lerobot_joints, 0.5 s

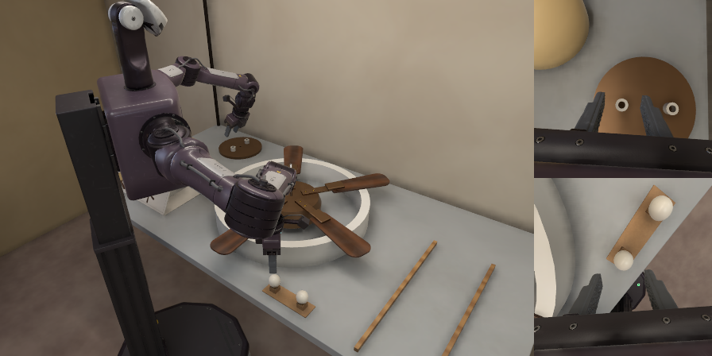R joints 98 78 -124 135 -69 -17 -11, 286 -279 119, 0 0 -100, -43 -90 0, 54. L joints 83 51 -112 50 -80 -13 28, 475 594 110, -21 45 -87, 90 43 0, 46. Torso joints 737. Base. Camera -54 -1084 944, 33 78 -53, 91 -41 -4
{"right_j1.pos": 98.0, "right_j2.pos": 77.7, "right_j3.pos": -124.2, "right_j4.pos": 135.0, "right_j5.pos": -69.3, "right_j6.pos": -17.2, "right_j7.pos": -10.8, "right_grip.pos": 49, "left_j1.pos": 83.4, "left_j2.pos": 51.3, "left_j3.pos": -111.9, "left_j4.pos": 50.2, "left_j5.pos": -79.7, "left_j6.pos": -13.1, "left_j7.pos": 27.8, "left_grip.pos": 42, "t1.pos": 737.5, "forward.pos": 0.0, "left.pos": 0.0, "turn_left.pos": 0.0}

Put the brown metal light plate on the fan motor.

{"right_j1.pos": 98.0, "right_j2.pos": 77.7, "right_j3.pos": -124.2, "right_j4.pos": 135.0, "right_j5.pos": -69.3, "right_j6.pos": -17.2, "right_j7.pos": -10.8, "right_grip.pos": 49, "left_j1.pos": 74.7, "left_j2.pos": 44.9, "left_j3.pos": -111.9, "left_j4.pos": 39.7, "left_j5.pos": -72.6, "left_j6.pos": -10.1, "left_j7.pos": 25.9, "left_grip.pos": 42, "t1.pos": 737.5, "forward.pos": 0.1, "left.pos": -0.1, "turn_left.pos": 0.0}
